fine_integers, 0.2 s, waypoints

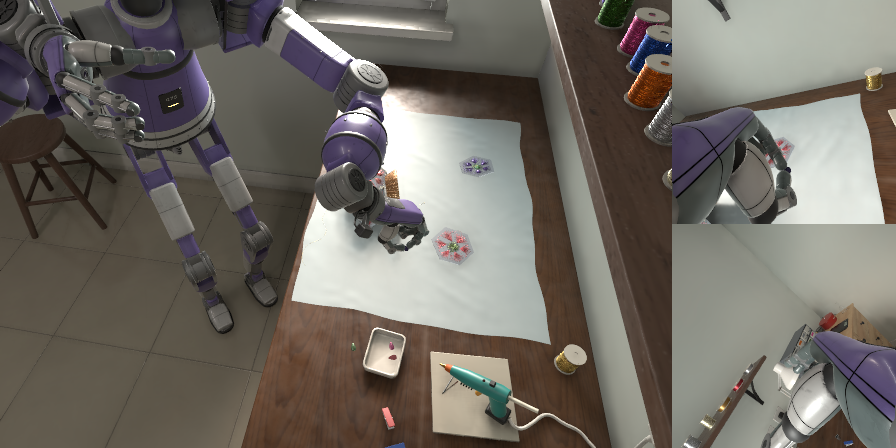R 474 -100 1309, 62 78 -10, 78 -62 2, 96, tips 15 -12 123, 21 106 124, 4 106 125, -13 107 122. L 609 233 875, 19 5 -98, -22 -97 -9, 0, tips 18 -36 106, 19 -54 108, 7 -44 67, -10 -41 60. Camera 956 -173 1590, -52 36 -78, 57 82 -1
47433,-9967,130882,-17813,-8792,-16282,9600,1495,-1207,12305,2111,10569,12423,395,10636,12531,-1254,10672,12161,60890,23322,87530,-30380,3565,-2782,0,1769,-3588,10596,1876,-5425,10790,674,-4393,6749,-994,-4110,5984

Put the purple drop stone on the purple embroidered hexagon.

47434,-9952,130871,-17819,-8791,-16279,9600,1492,-1200,12307,2112,10562,12425,393,10631,12533,-1256,10665,12164,60207,28297,88146,-30083,1960,-3232,32,1758,-3843,10495,1894,-5144,10621,672,-4400,6721,-996,-4153,5941
